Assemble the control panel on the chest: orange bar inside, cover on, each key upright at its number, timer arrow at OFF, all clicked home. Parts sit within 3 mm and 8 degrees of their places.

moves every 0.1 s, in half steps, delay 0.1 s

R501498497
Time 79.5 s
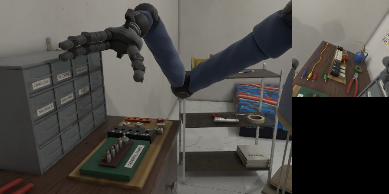C516 R474519391471530409408467518153t500408677i515590678m485590678e542569530

B496502500
B484507500
B470512500
B459517500
B452521500
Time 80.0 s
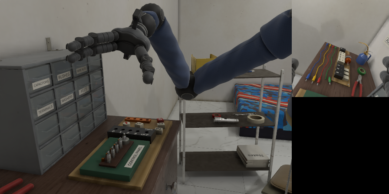C516 R484519384471530409407467518153t500408677i515590678m485590678e552569523

B451521500
B456518500
B465515500
B478510500
hold
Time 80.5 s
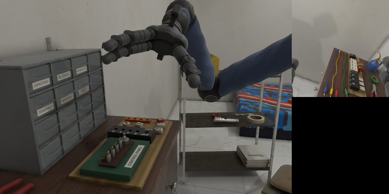C516 R503519372471530409408467518153t500408677i515590678m485590678e569569512

hold
hold
hold
hold
hold
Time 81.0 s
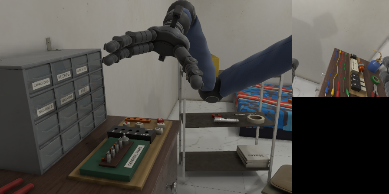C516 R503519371471530409408467518153t500408677i515590678m485590678e571569511

hold
hold
R503498501503500501500t500506500i500494500m500494500
R504496507507500503500t500512500i500488500m500488500
R505496513511500507500t500511500i500489500m500489500
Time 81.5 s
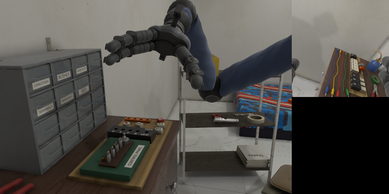C516 R503519372471531410408466518153t500412677i515587679m485587679e570569511

R506498522515500510500t500510499i500490499m500490499
R508496530522500513500t500507499i500489499m500489499
R509494539526498517500t500506500i500489500m500489500e503424556
R512496547532498518500t500506500i500488500m500488500e509400574
R514496550535498519500t500507500i500487500m500487500e513386576
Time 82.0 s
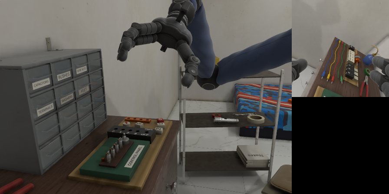C516 R505519382466545418414450508118t500427677i515567678m485567678e570551523

R512496551536496518500t500508500i500488500m500488500e517372576
R512496551536496518500t500508500i500488500m500488500e522370568
R511496554536496518500t500508500i500488500m500488500e516392546
R512496551538494517500t500509500i500488500m500488500e508416530
R511496549537492515500t500509500i500490500m500490500e512410528
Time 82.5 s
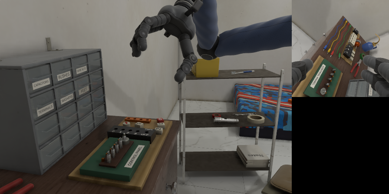C516 R507519396460562433423437489090t500437677i515550678m485550678e573525537

R510496548537494515500t500510500i500495500m500495500e523392535
R510498548536494513500t500510500i500497500m500497500e526390531
R510498548536492513500t500511500i500498500m500498500
R510502548538490512500t500506499i500493499m500493499
R506502550539490511500t500501500i500499500m500499500e537378522
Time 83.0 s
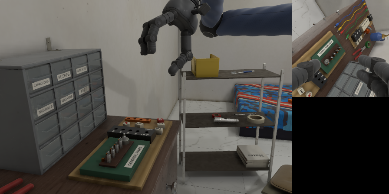C516 R509520412453576455435436459066t500453677i515542678m485542678e577497543

R505504548538490510500t500505500i500497500m500497500e547354521
R508504556544488511500t500503500i500502500m500502500e543362514
R509510562546486510500t500503500i500502500m500502500e540378504
R504512558545486508500e530400499
R502514550541486506500e518418491
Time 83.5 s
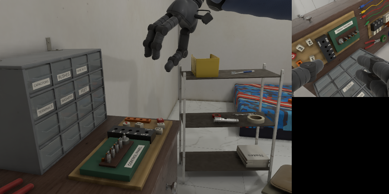C516 R510523425450583475446448435062t500456676i515541678m485541678e584471546

R499516545539486503500e513424487
R496520544538484501500e510428482
R492526542537484499500e507432480
R489532539534482498500e503434475
R484538533530482496500e498442473
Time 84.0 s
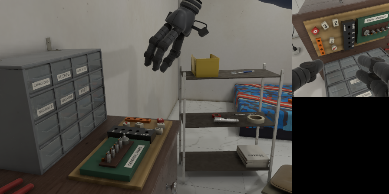C516 R508530439450587497459473413063t500457676i515542678m485542678e587449541

R483538522522484494500e495456475
R481538516516486492500e491468477
R484530508510490494500e490490487
R487524501506492494500e488508496
R491516501e491514501
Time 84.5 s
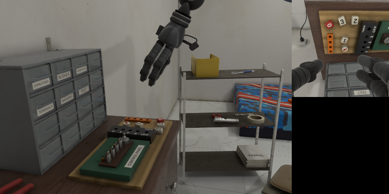C516 R504540444455589505470490405063t500457676i515542678m485542678e585438534

R495508499501498497500
R500502496502498499500
hold
hold
hold
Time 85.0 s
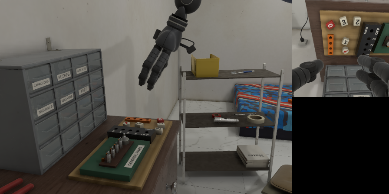C516 R502542444456590505472492404063t500457676i515542678m485542678e583439533

hold
hold
R502496496
R502494496
R502494496
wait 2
R497504499499500498500t500501500i500499500m500499500
R493512504499500494500t500510500i500490500m500490500
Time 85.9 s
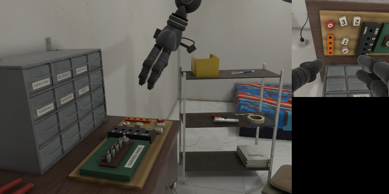C516 R502542444457590505472491404063t500457676i515542678m485542678e583439533

R487526510498500485500t500512500i500488500m500488500
R480538514497500479500t500512500i500488500m500488500
R474548518497500476500t500512500i500488500m500488500
R471554522498500473500t500505499i500497500m500497500e468526489
R469558523496500470500t500518494i500487496m500487496
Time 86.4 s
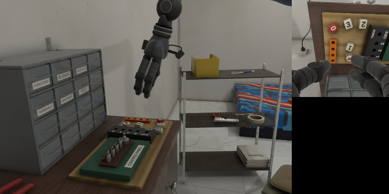C516 R497552448473596503471494405033t500472677i515527678m485527678e578444533

R470554520497500472500t500503499i500498499m500498499
R474550518498500473500t500515495i500487496m500487496
R477542516498500478500t500494503i500502502m500502502
R484528512499500487500t500506499i500496500m500496500e474508480
R492516507500500493500t500491504i500506503m500506503e485492483
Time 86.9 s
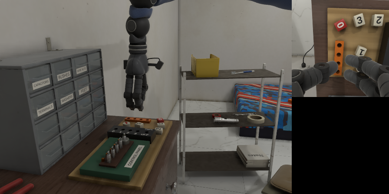C516 R490567454498600500470499405014t500482674i515519676m485519676e567451527

R498502501501500497500e492494491
Re496502498
R501498497500500500500
R501498497
R501498497t500504500i500496500m500496500
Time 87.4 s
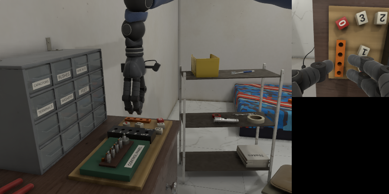C516 R490568454500600500470500405025t500476677i515523678m485523678e565449524

R502504499t500505500i500495500m500495500
R502514499t500505500i500495500m500495500
R502524499t500502500i500499500m500499500
R501528497t500505498i500496499m500496499
R501524497t500502499i500498499m500498499
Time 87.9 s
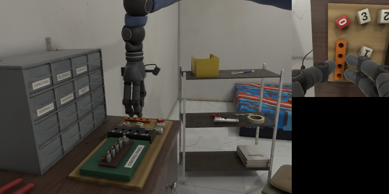C516 R489573454500600500470500405015t500481676i515518678m485518678e564452524

R502514499t500505499i500496499m500496499
R502504499t500503501i500496500m500496500
Ri500497501m500497501
Rt500503501i500497501m500497501
Rt500504500i500496500m500496500
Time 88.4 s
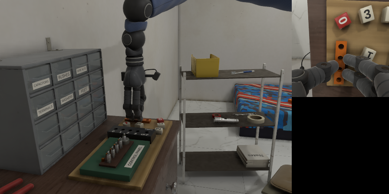C516 R489576454500600500470500405006t500486677i515514678m485514678e563454525

Rt500505500i500495500m500495500
Rt500505500i500494500m500494500
Ri500495500m500495500
Rt500503498i500498498m500498498
Rt500506496i500495497m500495497
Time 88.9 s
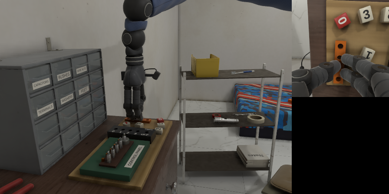C516 R489575454500600500470500405000t500489677i515510679m485510679e563454525

R502500499t500509495i500493496m500493496
R503488498
R501476495500496500500
R499458479500486500500e499472487
R496446458500474500500
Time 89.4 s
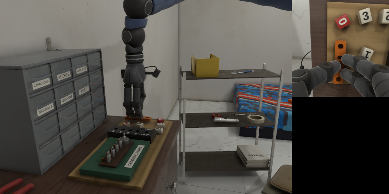C516 R489572454500600500472500404000t500489676i515511678m485511678e564453525

R491454431502458499500
R487470408502442499500
R485482397500434500500e452476431
R485484397500430500500e453476428
R486482399500432500500e454478427
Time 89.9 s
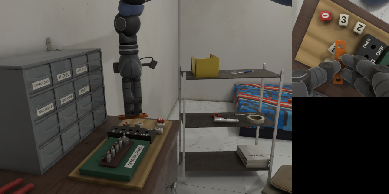C516 R486564433500600500521500402000t500489676i515511678m485511678e556443511

R486482394498432501500e457478423
R486484394498432501500e459480420
R487484396500432500500e462480418
R485484397500432500500e464482417
R486484399498432501500e469482416
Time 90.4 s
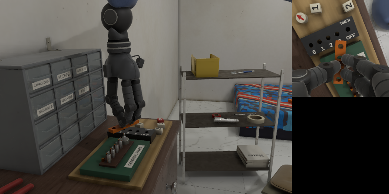C516 R482560405500600500576500435000t500489676i515511678m485511678e544436488

R489492411498442501500
R490500429498452501500
R495510456500470500500
R499514479500486500500
R500508493
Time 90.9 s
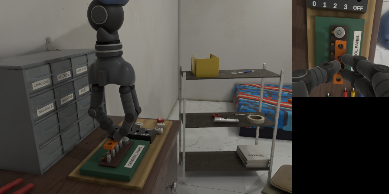C516 R479560386501600501596499473000t500489676i515511678m485511678e538433469

hold
R502498496499500503500
hold
R502498499
hold
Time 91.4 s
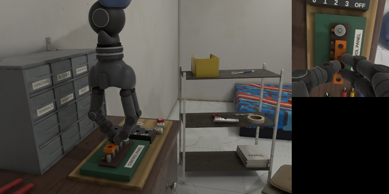C516 R479561386500600500596500474000t500489676i515511678m485511678e537434469

hold
hold
R502498499
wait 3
R500498500
R498500501500502500500
R497502499
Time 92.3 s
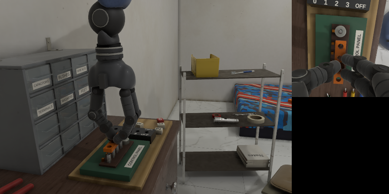C516 R479561386500600500596500473000t500489676i515511678m485511678e537434470

R497506499
R499508498498500501500
R502508499
R503508498
R502508496
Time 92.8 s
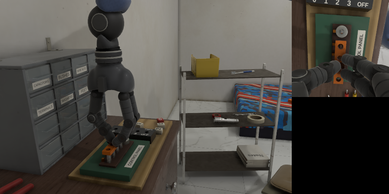C516 R478564387499600499596500473000t500489676i515511678m485511678e537436471

R501508497
R502508499
R502508499
R501506497
R501506497
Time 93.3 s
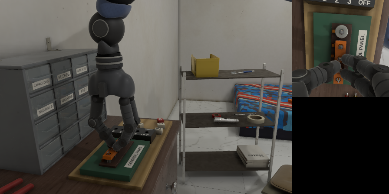C516 R478567387499600499596500473000t500489676i515511678m485511678e536437471

R502506499
R503504498
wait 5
R501500497
hold
hold
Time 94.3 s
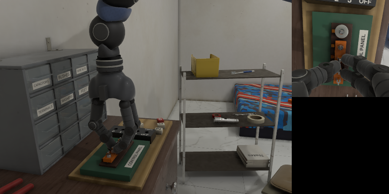C516 R478568387499600499596500473000t500489676i515511678m485511678e535439471

Ri500493497m500493497
R502498496t500505497i500496498m500496498
Rt500498499i500501499m500501499
Rt500493500i500505500m500505500
R501498497t500493501i500506501m500506501
Rt500494501i500505501m500505501
hold
Rt500499500
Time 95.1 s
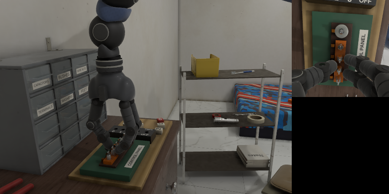C516 R478568386499600499596500473013t500482677i515516678m485516678e535439470

R502496499
R502488503500506500500e502494499
R505478509500514500500
R508476521500530500500
R509478534502548499500t500496500i500504500m500504500
R512482547502562499500t500488500i500512500m500512500
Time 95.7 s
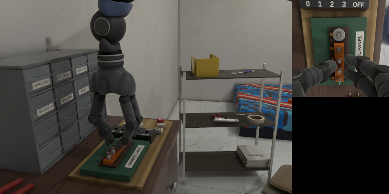C516 R479565389499600499592500461013t500482677i515517678m485517678e537437473

R514486550500570500500t500485500i500515500m500515500e517514553
R516488554499574498500t500489500e518516554
R515486552501572497500e517518553
R515486552502574499500e518518550
R515488552502574499500e520516549
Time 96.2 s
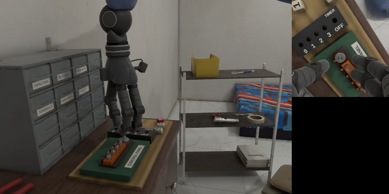C516 R482561403500600499550499414042t500467677i515531678m485531678e542440488

R513490553502572499500e522510545
R513492553502570499500e527488533
R514502547502564499500e524490528
R511512538500556500500e515508529
R506522522500534500500
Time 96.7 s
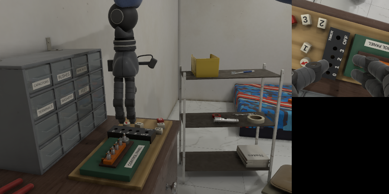C516 R486560418500600500486500401043t500467677i515532678m485532678e549439499

R503522510500514500500
R502514499502504499500
hold
hold
R503496498
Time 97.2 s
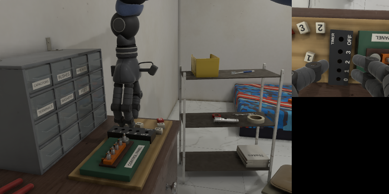C516 R486565421500600500470500405043t500467677i515532678m485532678e549443501

hold
hold
R501506497
R501514497
R502522499
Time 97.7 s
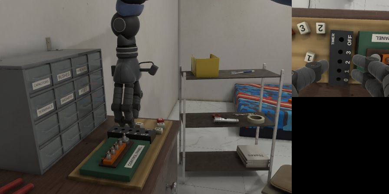C516 R486565421500600500470500405043t500467677i515532678m485532678e549443501

R500528500
R500522500
R502514499t500504500i500495500m500495500
Rt500505500i500494500m500494500
Rt500505500
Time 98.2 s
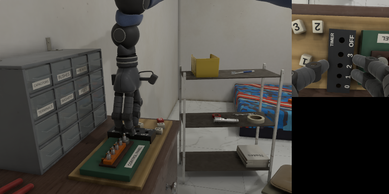C516 R486571421500600500470500405042t500467677i515531678m485531678e547447502

Rt500505500i500500499m500500499
Rt500505500
Rt500505500
Rt500506500i500501500m500501500
hold
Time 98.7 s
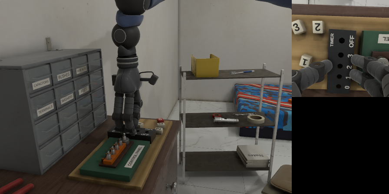C516 R486572422500600500470500405033t500474677i515529678m485529678e547447502

Rt500506499
R500500496498500501500t500506499
Rt500502499
Rt500505498i500497499m500496499
R502500496t500509497i500493499m500493499
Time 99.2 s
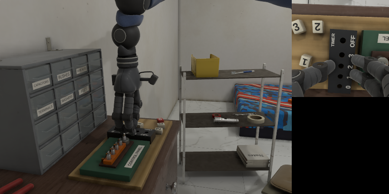C516 R486571422500600500470500405029t500479677i515530678m485530678e547447502

Rt500512496i500491498m500491498
R502498496
R502488496
R502474496
R501448495500496500500e510470494
R498430489500486500500
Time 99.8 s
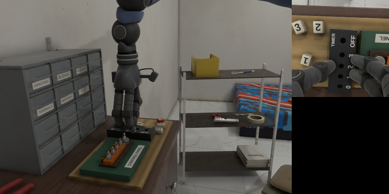C516 R486568421500600500470500405028t500479676i515529678m485529678e548446502

R496434474500464500500
R493452457502442499500
R489472451502432499500e485468451
R489484451500430500500e486472453
R492490451500430500500
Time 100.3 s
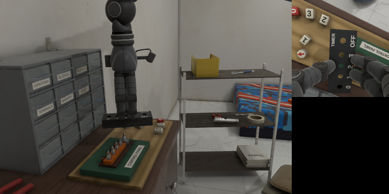C516 R484556412500600500515500401028t500479676i515529678m485529678e548435494

R492492451500428500500
R492492451500430500500
R492492451499430503500e487480454
R492494451499430503500e489478451
R492494451500430500500
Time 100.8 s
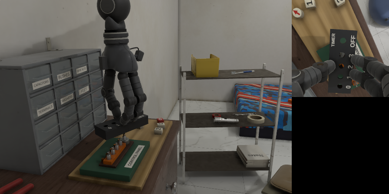C516 R481554400500600500573500432028t500479676i515529678m485529678e545429481

R493502457500438500500
R493506465498450501500
R496512477498468501500
R499514487500482500500
hold
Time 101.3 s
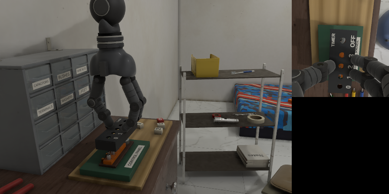C516 R480557391500600500596500472028t500479676i515529678m485529678e542427470

R502500496
hold
hold
hold
R499498498
R495500499501500497500
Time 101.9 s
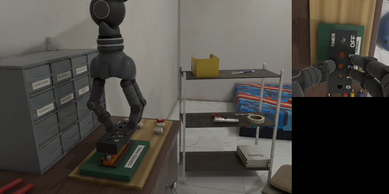C516 R480557390500600500596500473028t500479676i515529678m485529678e541427470

R495504499
R496506498
R501508497
R502508499
R502508499
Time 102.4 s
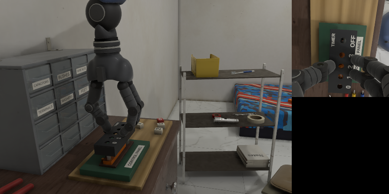C516 R478559391502600500596498473028t500479676i515529678m485529678e540428469

R501508497e493506492
R502508496
R502508496
R502508499
R502508499
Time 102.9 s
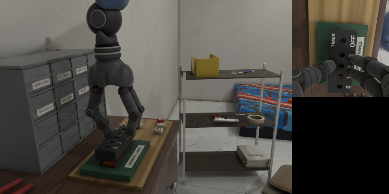C516 R478562390502600500596498473028t500479676i515529678m485529678e539430469

R501508497
R501508497
R501508497
R503508498
R503506498
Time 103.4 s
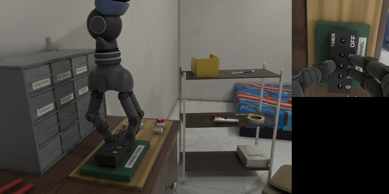C516 R478565391502600500596498473028t500479676i515529678m485529678e538431469

R502504499
R501502497
hold
hold
hold
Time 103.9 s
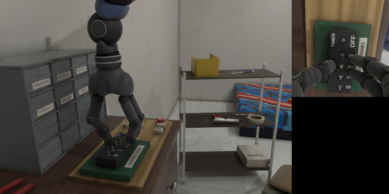C516 R478566391502600500596498473028t500479676i515529678m485529678e538433469

hold
R502506499
R502512499
R501516497
R501520497
R502522499
hold
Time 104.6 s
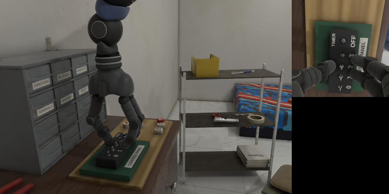C516 R478567391501600500596499472028t500480676i515530678m485530678e537433469

R502514496
R502506496
R502500496
R502496496
hold
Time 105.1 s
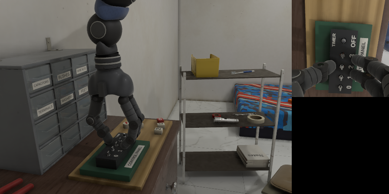C516 R478567391502600500596498473028t500480676i515530678m485530678e537433469

hold
R502496496t500508497i500492498m500491498
R503492498t500500499i500495499m500495499
R505486501500496500500t500492500i500499500m500499500
R508478509500490500500t500489500i500501500m500501500e511482503
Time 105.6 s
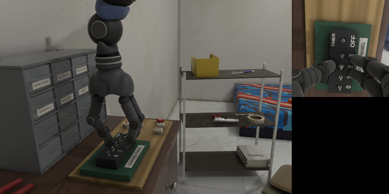C516 R479566391502600500596499474028t500478676i515528678m485528678e538432470

R517480529500474500500t500489500m500503500
R529486548501458497500t500494500
R539494565501444497500
R543498572499434498500
R546500577499432498500e537492566
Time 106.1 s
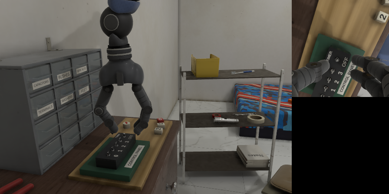C516 R485563403502600501600498510040t500468676i515530678m485531678e544426476

R546500577498432497500t500503500i500496500m500496500e534506573
R545500576498432497500t500511500i500488500m500488500e534518580
R545500576499432498500i500488500e536522581
R546500577499430498500t500511500i500494500m500489500e539528581
R546500577501430497500t500504500i500495500m500495500e543528579
